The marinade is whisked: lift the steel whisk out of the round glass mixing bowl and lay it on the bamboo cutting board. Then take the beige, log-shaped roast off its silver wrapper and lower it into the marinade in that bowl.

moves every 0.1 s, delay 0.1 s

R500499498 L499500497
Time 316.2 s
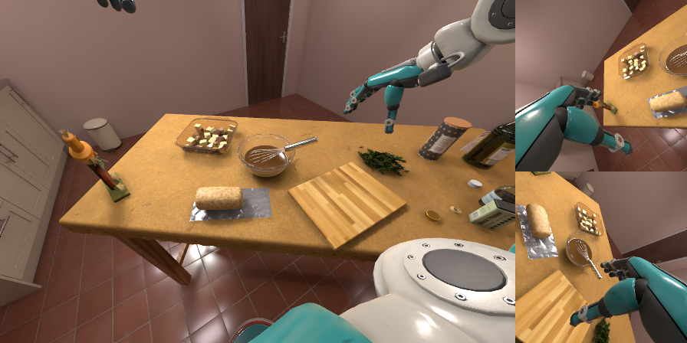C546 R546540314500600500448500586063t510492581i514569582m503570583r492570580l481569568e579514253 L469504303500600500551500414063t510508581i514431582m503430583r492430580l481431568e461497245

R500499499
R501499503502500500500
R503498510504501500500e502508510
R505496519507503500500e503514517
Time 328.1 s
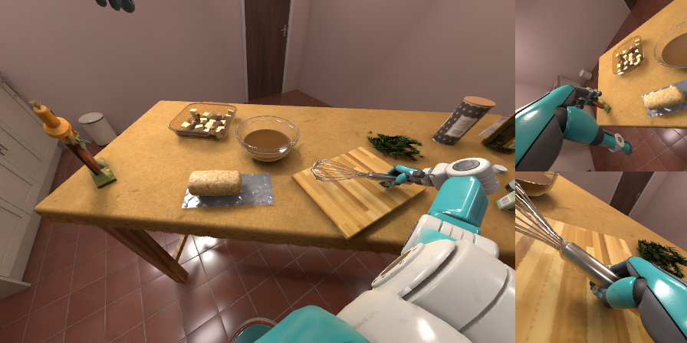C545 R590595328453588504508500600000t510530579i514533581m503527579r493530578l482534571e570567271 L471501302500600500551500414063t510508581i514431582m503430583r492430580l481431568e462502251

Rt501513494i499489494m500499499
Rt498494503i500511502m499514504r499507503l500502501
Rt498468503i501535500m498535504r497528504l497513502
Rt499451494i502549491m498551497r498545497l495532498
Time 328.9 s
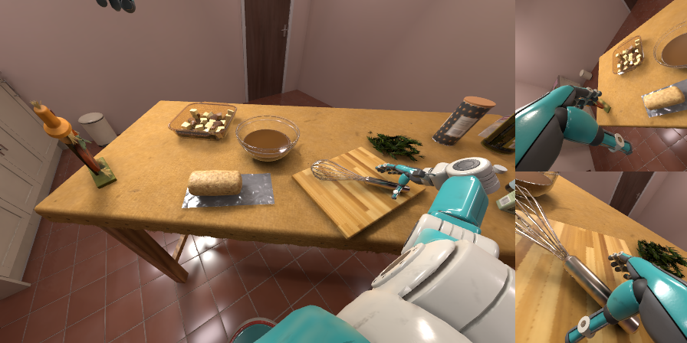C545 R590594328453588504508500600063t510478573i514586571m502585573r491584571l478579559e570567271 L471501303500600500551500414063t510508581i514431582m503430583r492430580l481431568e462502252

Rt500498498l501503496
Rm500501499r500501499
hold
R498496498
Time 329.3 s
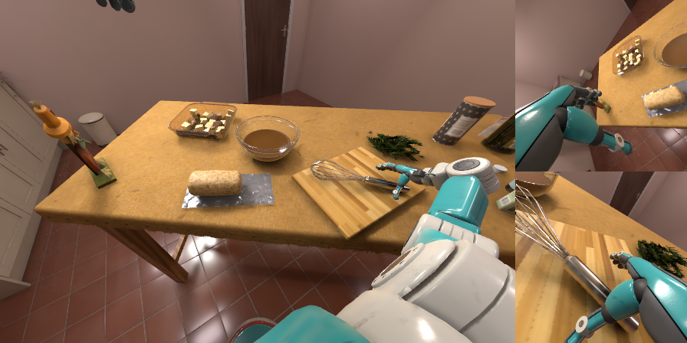C545 R590594328453588504508500600063t510476570i514587570m503588571r492588568l479583554e570567271 L471501303500600500551500414063t510508581i514431582m503430583r492430580l481431568e462502251

R495485498500499499500
R490472498501499498500
R484461498501500497500
R477457497501500496500
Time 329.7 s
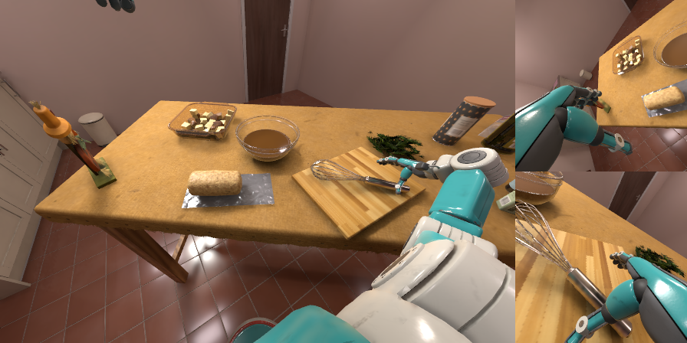C545 R588587328454589504507499600063t510475570i514587570m503588571r492588568l479583554e570568270 L471501303500600500551500414063t510508581i514431582m503430583r492430580l481431568e462502251

R467460497501499494500
R458468497502499494500
R450478498502499494500
R446487498502499494500
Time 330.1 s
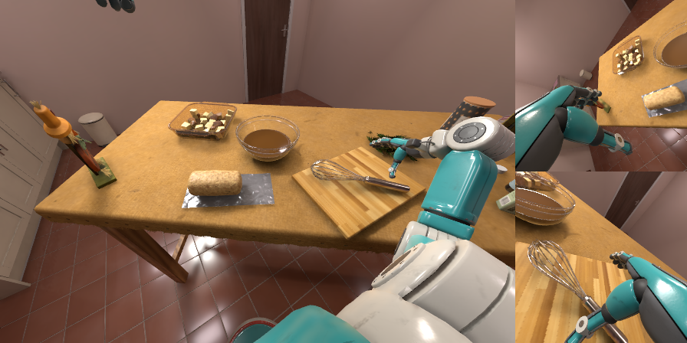C545 R574572327462592506507497600063t510475570i514587570m503588571r492588568l479583554e567571270 L471501303500600500551500414063t510508581i514431582m503430583r492430580l481431568e462502252

R443493497502498493500e493509496
R442497497502498493500e495506497
R443498497502499494500
R443498497502499494500
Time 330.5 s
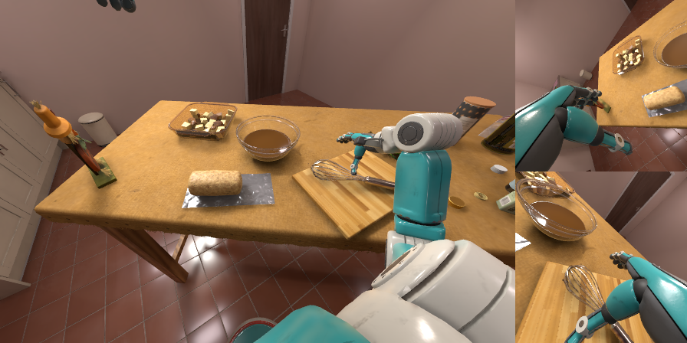C545 R550570327472596507504494600063t510475570i514587570m503588571r492588568l479583554e564575269 L471501302500600500551500414063t510508581i514431582m503430583r492430580l481431568e462502251

R443498497502499494500
R443498497502499494500
R443498497502498494500
R443498497502498493500
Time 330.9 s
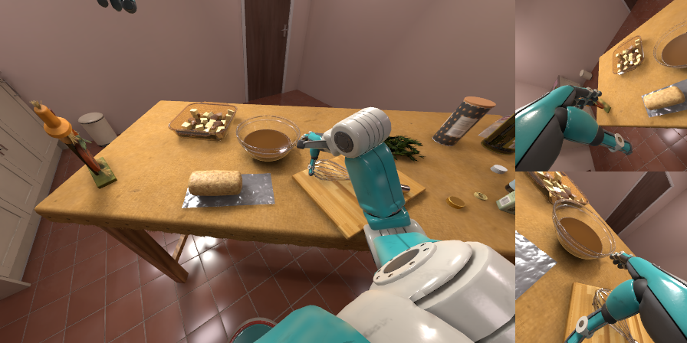C545 R526568328480598509503491600063t510475570i514587570m503588571r492588568l479583554e558573276 L470500304500600500551500414063t510508581i514431582m503430583r492430580l481431568e461500253

R443498497502499493500
R442498497501499493500
R442498497501498493500
R442499497502498494500
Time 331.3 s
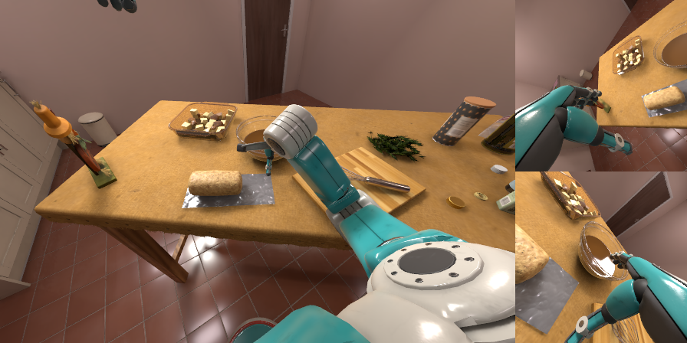C545 R499567328490599511499489599063t510475570i514587570m503588571r492588568l479583554e542569288 L467499304500600500552500414063t510508581i514431582m503430583r492430580l481431568e459499253

R444503497502499494500
R447508497502499495500
R452515497501499496500
R460520497
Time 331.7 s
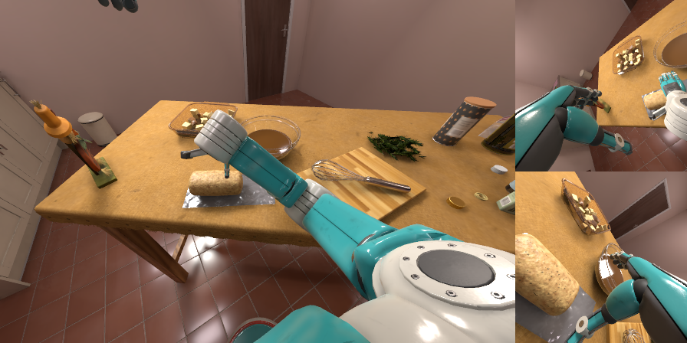C545 R477569328498599514497486599063t510475570i514587570m503588571r492588568l479583554e523566292 L467499304500600500552500414063t510508581i514431582m503430583r492430580l481431568e459499253

R471520497
R482516498500499500500
R492509498
hold
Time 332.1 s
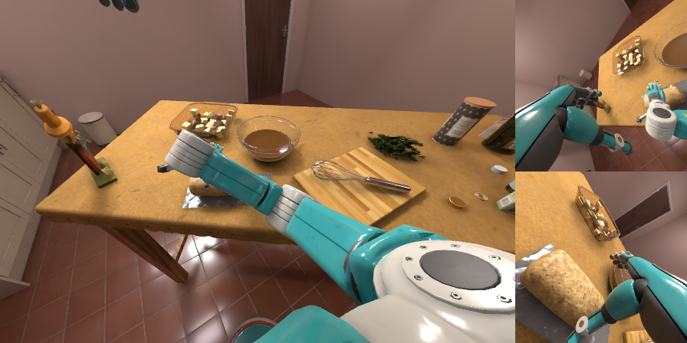C545 R466577327500599514496486599063t510475570i514587570m503588571r492588568l479583554e514567290 L468499304500600500552500414063t510508581i514431582m503430583r492430580l481431568e460499253

hold
hold
hold
hold
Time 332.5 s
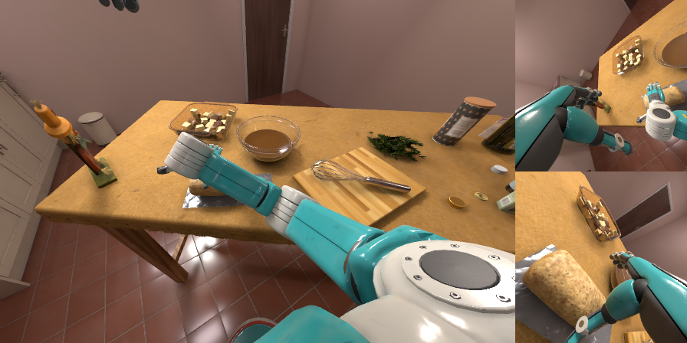C545 R466577327499599514496486599063t510475570i514587570m503588571r492588568l479583554e513567289 L468499304500600500552500414063t510508581i514431582m503430583r492430580l481431568e459499253

R500499500
hold
R501499499
hold
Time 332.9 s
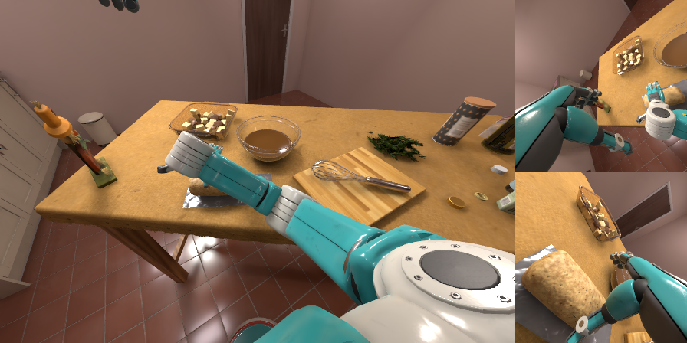C545 R466577328499599514496486599063t510475570i514587570m503588571r492588568l479583554e513567289 L468499304500600500552500414063t510508581i514431582m503430583r492430580l481431568e459499253

hold
R500509499500500501500
R500519499501500503500
R501525500501500504500
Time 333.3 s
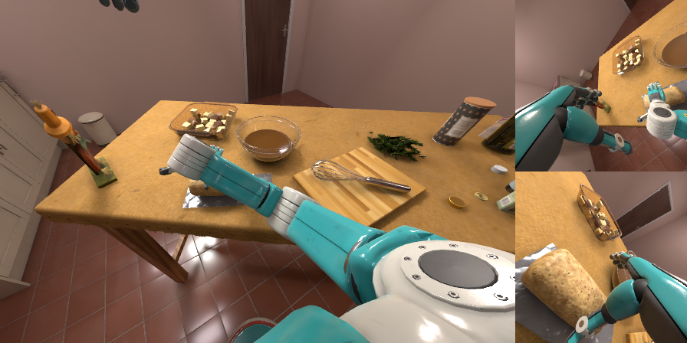C545 R466579328498599514496486599063t510475570i514587570m503588571r492588568l479583554e514568289 L468499304500600500552500414063t510508581i514431582m503430583r492430580l481431568e459499253

R501526500500499505500
R501524500500499504500
R500519499500500503500
R500511499500500502500
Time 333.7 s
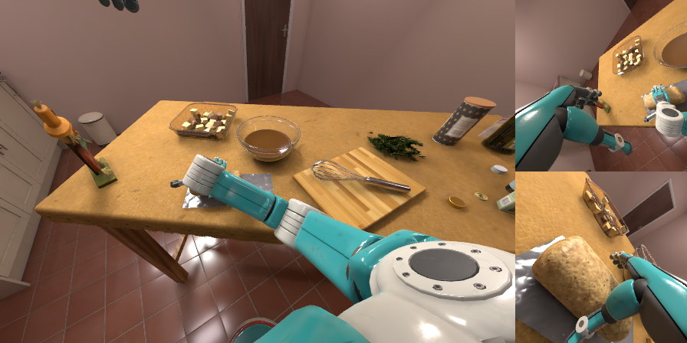C545 R466590328492599514496486599063t510475570i514587570m503588571r492588568l479583554e518572286 L468499304500600500552500414063t510508581i514431582m503430583r492430580l481431568e459499253

hold
hold
hold
Rt500504504i500495504m500495504r500495504l501497504
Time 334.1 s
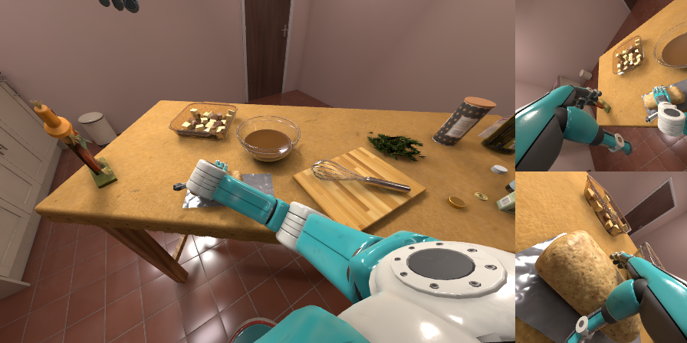C545 R466592329491599514496486599063t510475570i514587570m503588571r492588568l479583554e518573285 L468499304500600500552500414063t510508581i514431582m503430583r492430580l481431568e459499253

hold
Ri500495504m500495504r500495504l501497504
Ri500495504m500495504r500495504l501496504
Rt500502501i500494504m500495504r500495503l501496504
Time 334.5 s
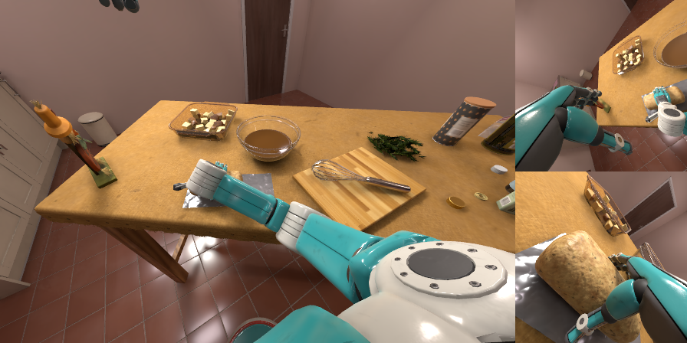C545 R466592329491599514496486599063t510479574i514582575m503582575r492583573l481580558e518573285 L468499304500600500552500414063t510508581i514431582m503430583r492430580l481431568e459499253

Rt500501501i500493504m500494504r500495503l501496504
Rt500497497i500493504m500494503r500495503l500496504
Ri500497502m500493503r500496503l500496504
Ri500500499m500494503r500495503l500496503
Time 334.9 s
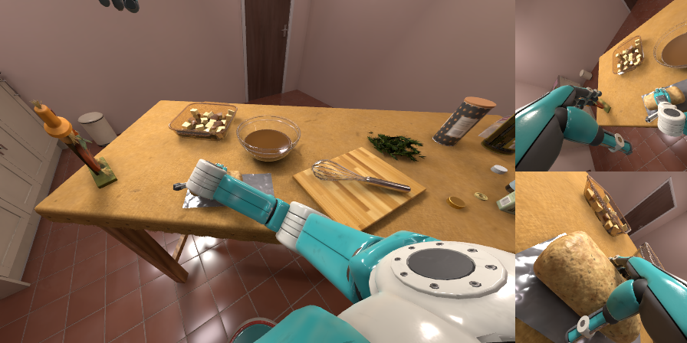C545 R466592329491599514496486599063t510479573i514576579m503576580r492576577l481575563e518573285 L468499304500600500552500414063t510508581i514431582m503430583r492430580l481431568e459499253

Rt500504502i500497501m500499500r500493503l500494504
Rt500511507i500493503m500497500
Rt501518509i499488504m500495500
Rt501521507i499486503m500494500r500496501
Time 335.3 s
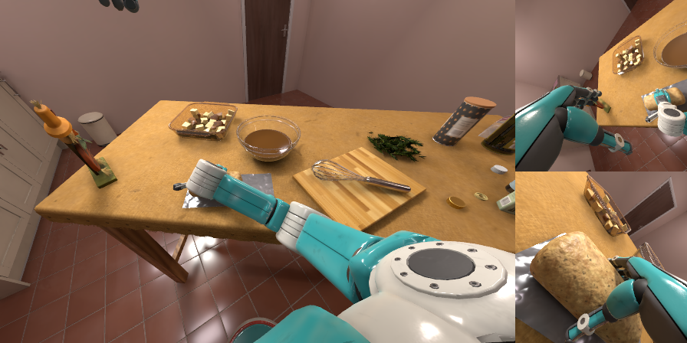C545 R466592329491599514496486599063t510484577i514572580m503572581r492571580l481569567e518573285 L468499304500600500552500414063t510508581i514431582m503430583r492430580l481431568e459499253

Rt500516504i499486502m500494500r500492502
Rt499517503i500482504m500490502r500492502l500497502
Rt498518503i500481504m500487502l500495502
Rt498523503i500479502m500487502l501493503
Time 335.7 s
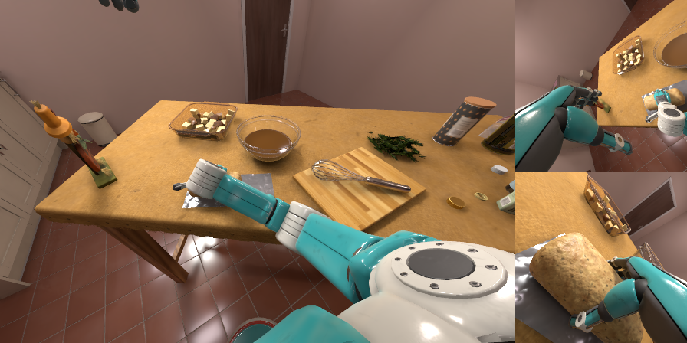C545 R466592329491599514496486599063t511490580i514568582m502568582r492567581l481567569e518573285 L468499304500600500552500414063t510508581i514431582m503430583r492430580l481431568e459499253

hold
Rm501490500l500503499
R500499498i499483501r500497500l500498501
R500494498l500499501
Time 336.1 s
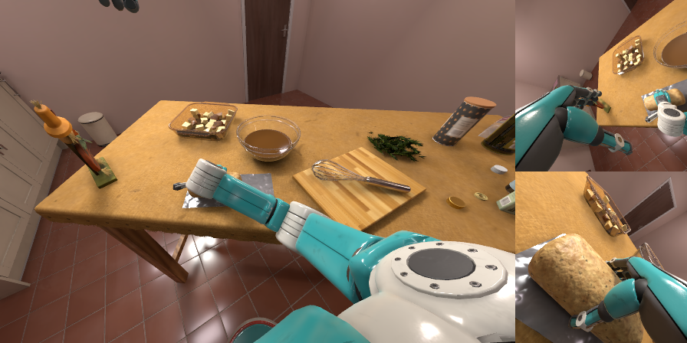C545 R466592329491599514496486599063t510490580i514565583m503565583r492565581l482565569e518573285 L468499304500600500552500414063t510508581i514431582m503430583r492430580l481431568e459499253

R501487499m500491500l500499500
R505476504
R509468509t498522502r501496500l500498501
R513461513501500500500
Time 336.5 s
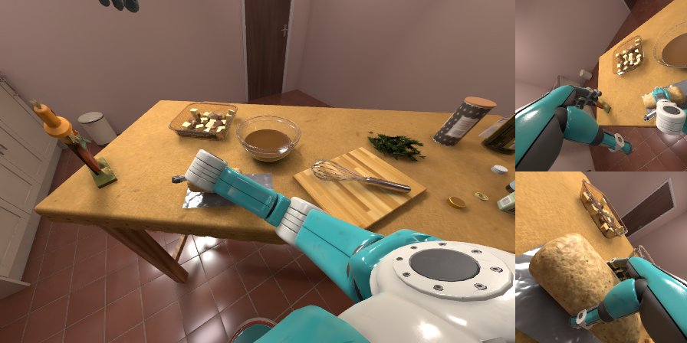C545 R468585330491599514496486599063t511491580i514565583m503566583r492565581l481564570e518572286 L468499304500600500552500414063t510508581i514431582m503430583r492430580l481431568e459499252

R516458515
R519460519501500500500
R521465523m500490500r500494501l501497501
R525472527502500500500e512480515
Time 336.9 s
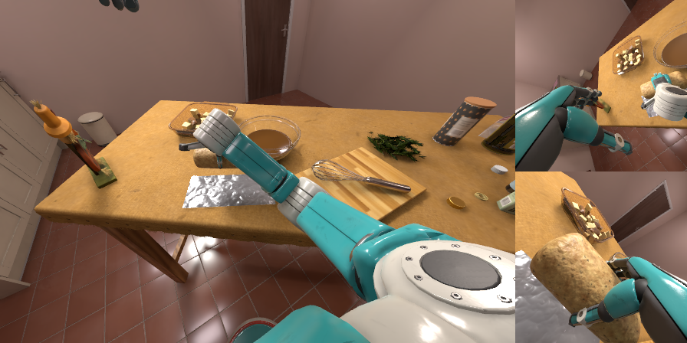C545 R475570338491599514496485599063t511492581i514566583m502566583r492565581l481564570e520565292 L468499304500600500552500414063t510508581i514431582m503430583r492430580l481431568e459499252

R528479530
R531487533502500500500
R533492535502500500500i500482501m501489500r501495500l500496502
R533496536503500500500
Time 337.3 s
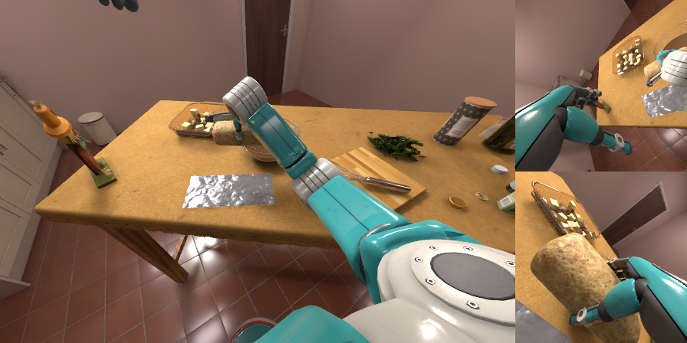C545 R487562352491598517496483598063t511492581i514566583m502566583r492565581l482563570e525558297 L468499304500600500552500414063t510508581i514431582m503430583r492430580l481431568e459499252

R533499535
R531503532502500500500
R527508528502500500500
R520511521t495521501r500494501l501496501
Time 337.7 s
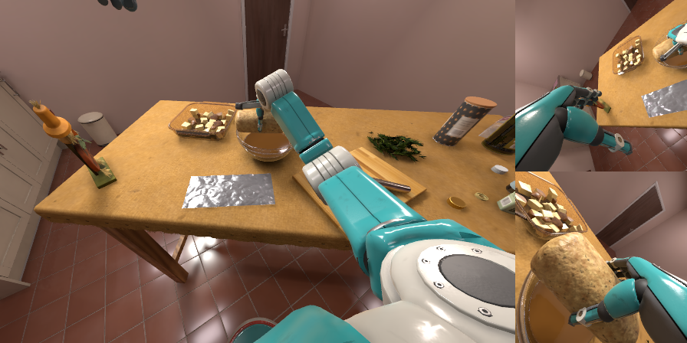C545 R500563367490598519496480598063t511492581i514565583m503565583r492564581l481563571e530554299 L467499303500600500552500414063t510508581i514431582m503430583r492430580l481431568e459499252

R514511513
R507507505
R502502499
hold
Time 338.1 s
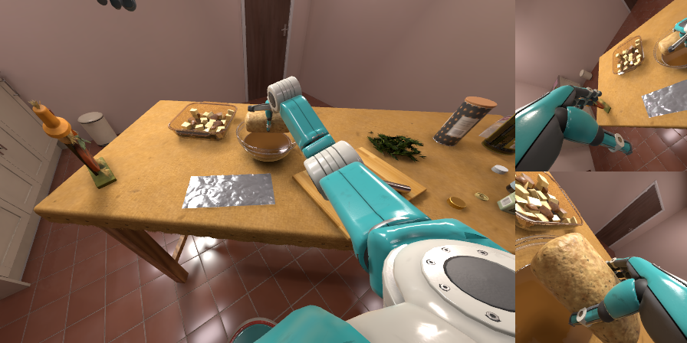C546 R508574373490598520495480598063t511492581i514565583m503565583r492564581l481562571e534558300 L471506303500600500552500415063t510508581i514431582m503430583r492430580l481431568e463506252

hold
hold
hold
hold
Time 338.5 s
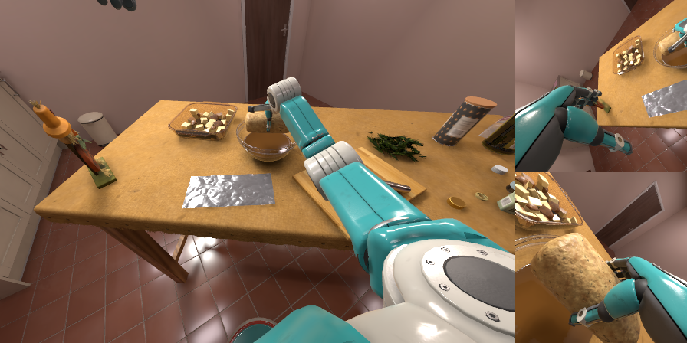C545 R505568373490598520496480598063t511492581i514565583m503565583r492564581l481562571e530551300 L467499303500600500552500414063t510508581i514431582m503430583r492430580l481431568e459499252

R499498496l501495502
R499498495
hold
hold
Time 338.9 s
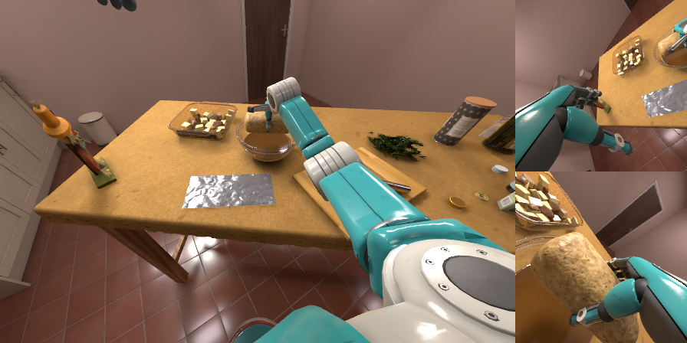C545 R508574373490598520495480598063t511492581i514565583m503565583r492564581l481562571e534558300 L471506303500600500552500415063t510508581i514431582m503430583r492430580l481431568e463506252

hold
R501507497
R501517497501501500500
R500523496
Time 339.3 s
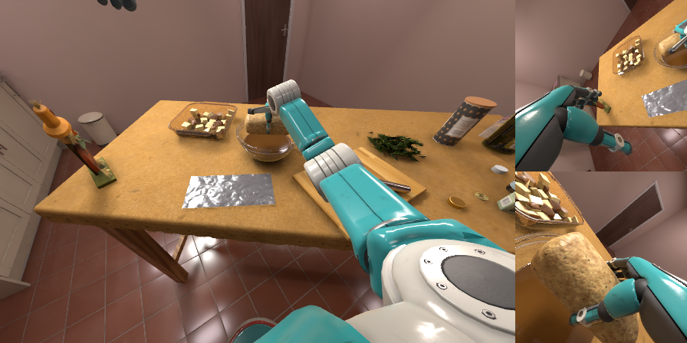C545 R505570373491598520496480598063t511492581i514565583m503565583r492564581l481562571e530552300 L467499303500600500552500414063t510508581i514431582m503430583r492430580l481431568e459499252

R500523496
R500520497
R500517497
R500514496
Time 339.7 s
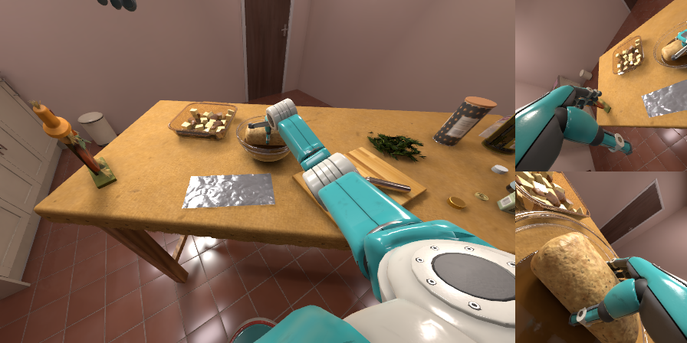C545 R508587373490597521496479598063t511492581i514565583m503565583r492564581l481562571e534563298 L471506303500600500552500415063t510508581i514431582m503430583r492430580l481431568e463506252

R500512496
R500511497
R500511497
Rt500532502i500480500m500488499r500499500l500498501
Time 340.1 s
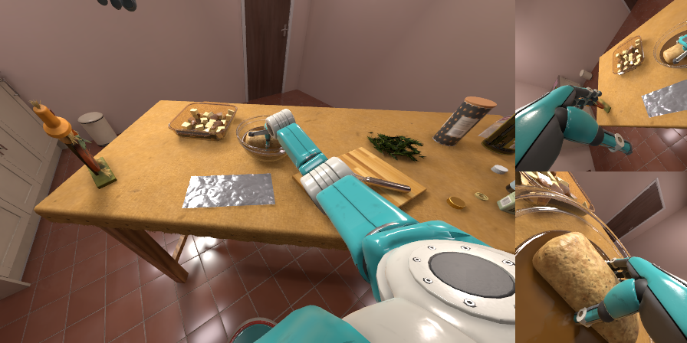C545 R505586373491597521497479598063t511492581i514565583m503565583r492564581l481562571e530558297 L467499303500600500552500414063t510508581i514431582m503430583r492430580l481431568e459499252

R500501496
hold
hold
hold
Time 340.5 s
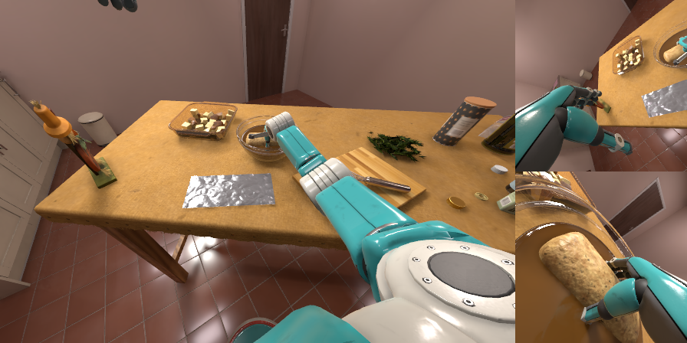C545 R505587373491597521496479598063t512492581i514565583m502564583r492564581l481562571e529558297 L467499304500600500552500414063t510508581i514431582m503430583r492430580l481431568e459499252

R500500497t499527503i500484500m500491499r500501499l500501500
Rt498508502i500500499m500505497r500509497l499509495
Rt498491495i500517492m500519491r500517492l497517488
Rt498484489i500520488m500520489r500518490l497517487
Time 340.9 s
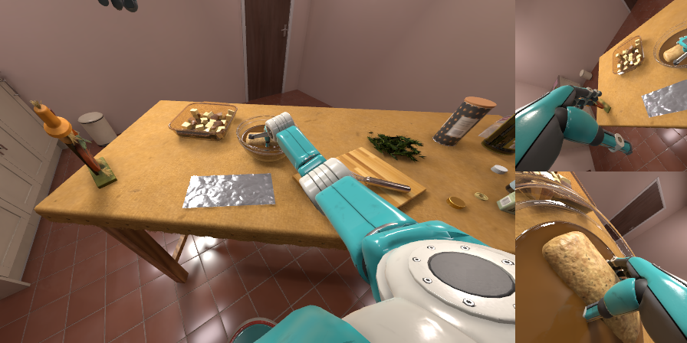C545 R505587373491597521497479598063t511492581i514569581m502569581r492570579l481567569e529558297 L467499304500600500552500414063t510508581i514431582m503430583r492430580l481431568e459499252

Rt499482486i500519487m500517490l500511490
R500498497t500490492i500509494m500507495r500508494
Rl501503496
Ri500499501
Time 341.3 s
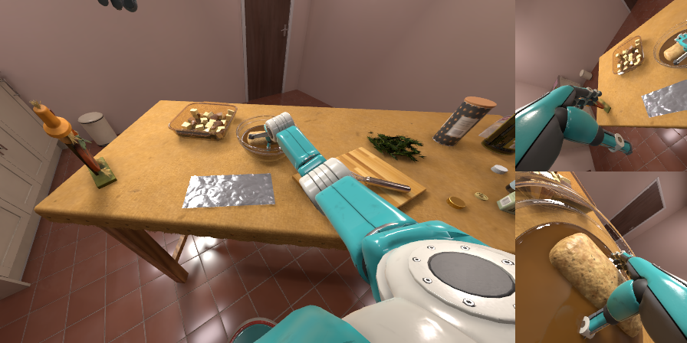C545 R505587373491597521496479598063t510476570i514589569m502588571r492586569l480581557e529558297 L467499304500600500552500414063t510508581i514431582m503430583r492430580l481431568e459499252

Rl499502497
hold
hold
hold
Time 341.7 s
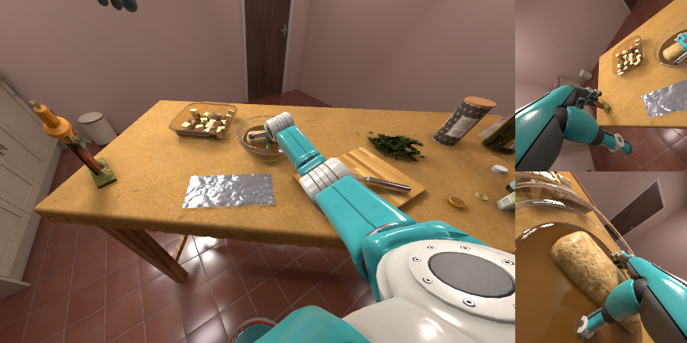C545 R505587373491597521496479598063t510475570i514587570m502588571r492588568l480582556e529558297 L467499304500600500552500414063t510508581i514431582m503430583r492430580l481431568e459499252

R500494497
R500485497
R500476496
R500467496
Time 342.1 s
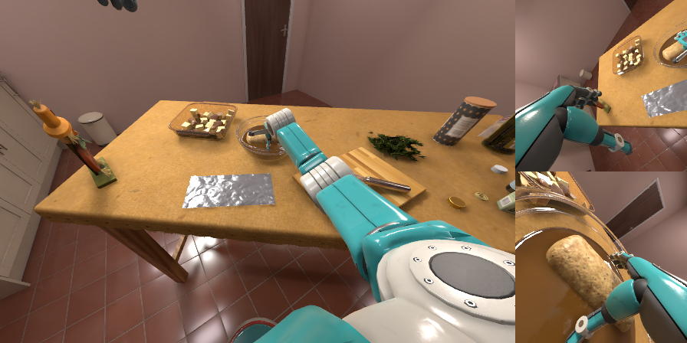C545 R505584373491597521496479598063t510475570i514587570m502588571r492588568l480582555e529558298 L467499304500600500552500414063t510508581i514431582m503430583r492430580l481431568e459499252

R501462495
R501459492
R501459486
R503460480
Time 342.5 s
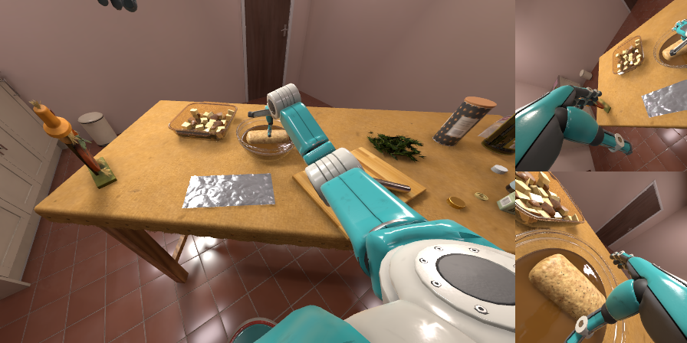C545 R505568371491597521496479598063t510475570i514587570m502588571r492588568l480583555e531554299 L467499304500600500552500414063t510508581i514431582m503430583r492430580l481431568e459499252

R504461475e513493501
R505463473
R505468475
R503475480
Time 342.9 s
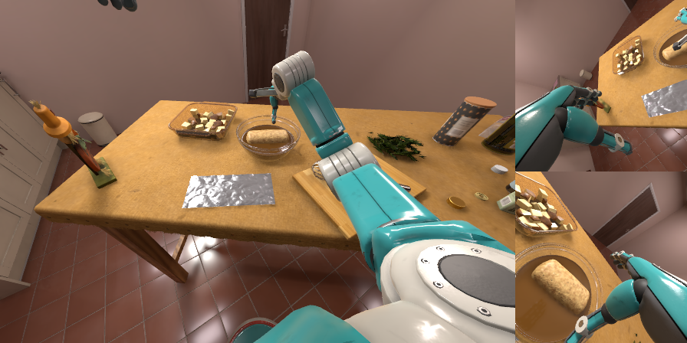C546 R514555362491597521497479598063t510475570i514587570m502588571r492588568l480583555e543554299 L474501303500600500551500414063t510508581i514431582m503430583r492430580l481431568e465501252

R501484486
hold
R500498497
hold
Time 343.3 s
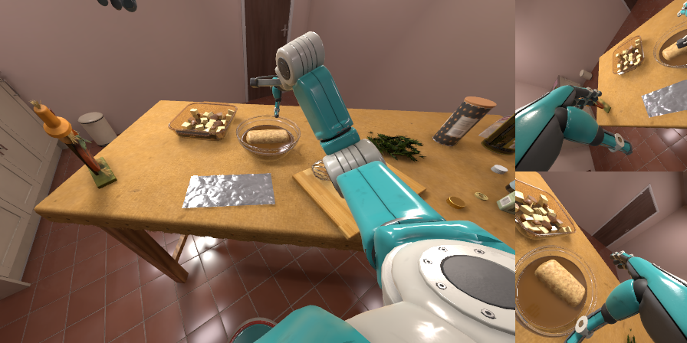C545 R507547358491597521497479598063t510475570i514587570m502588571r492588568l480583555e538550300 L467499304500600500552500414063t510508581i514431582m503430583r492430580l481431568e459499253

hold
hold
hold
hold
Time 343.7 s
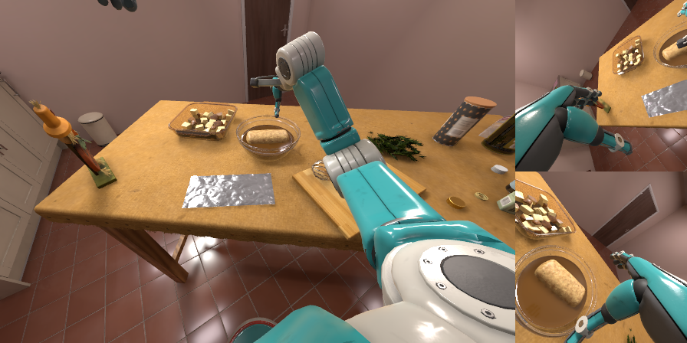C546 R515549357491597521497479598063t510475570i514587570m502588571r492588568l480583555e545552299 L474501303500600500551500414063t510508581i514431582m503430583r492430580l481431568e465501252

hold
R500499499
hold
hold
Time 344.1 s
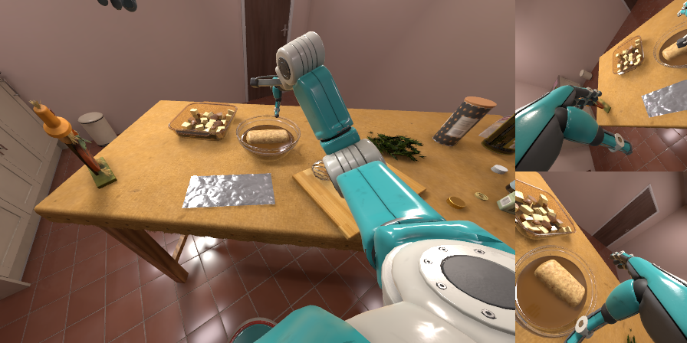C545 R508547358491597521496479598063t510475570i514587570m502588571r492588568l479583555e538550300 L467499304500600500552500414063t510508581i514431582m503430583r492430580l481431568e459499252

hold
hold
hold
hold
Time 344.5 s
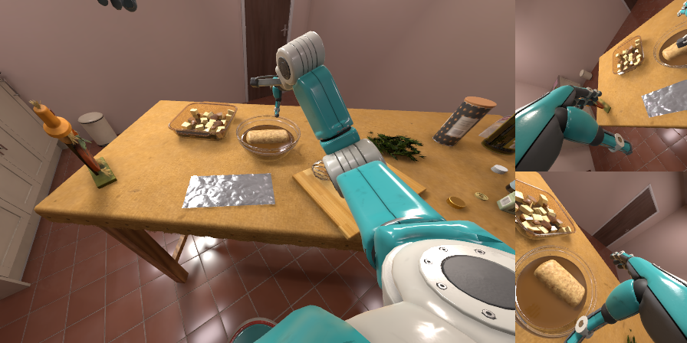C545 R508547358491597521496479598063t510475570i514587570m502588571r492588568l479583555e538550300 L467499304500600500552500414063t510508581i514431582m503430583r492430580l481431568e459499252

hold
hold
hold
hold
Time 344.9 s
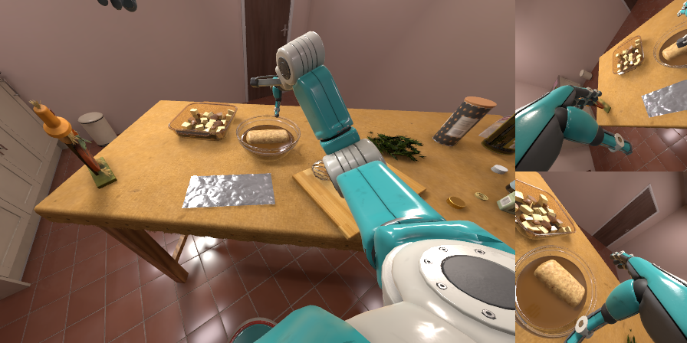C545 R508547358491597521496479598063t510475570i514587570m502588571r492588568l479583555e538550300 L467499304500600500552500414063t510508581i514431582m503430583r492430580l481431568e459499252

hold
hold
hold
hold
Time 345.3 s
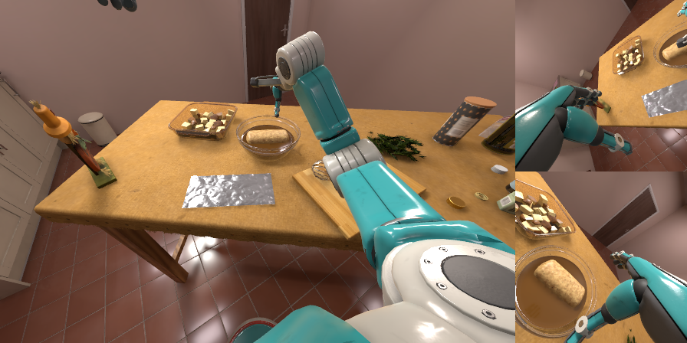C545 R508547358491597521496479598063t510475570i514587570m502588571r492588568l479583555e538550300 L467499304500600500552500414063t510508581i514431582m503430583r492430580l481431568e459499252

done
